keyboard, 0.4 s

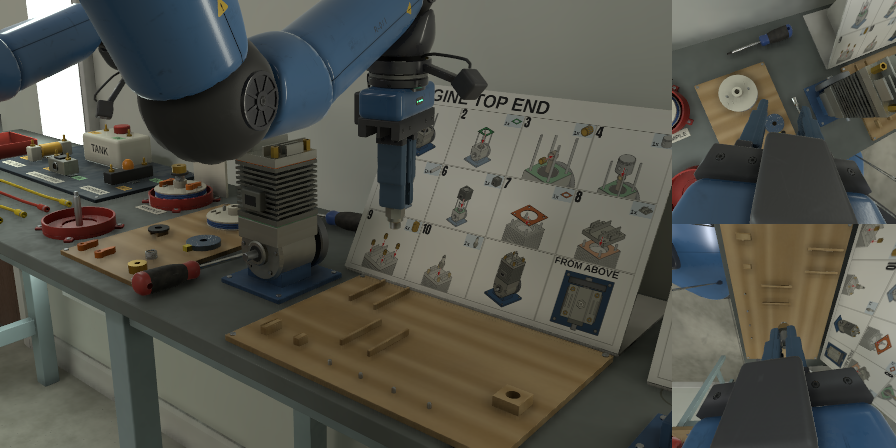R 67 235 813, 1 100 1, 49 -1 87, 10. L -199 237 1148, 61 78 14, 26 -3 -96, 45. Base. Camera 415, 0 31 95, 100 0 0

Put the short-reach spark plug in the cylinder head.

R> a52 r53 w68 i2 q34 l2 x10 L> a2 r9 w6 i3 e2 l2
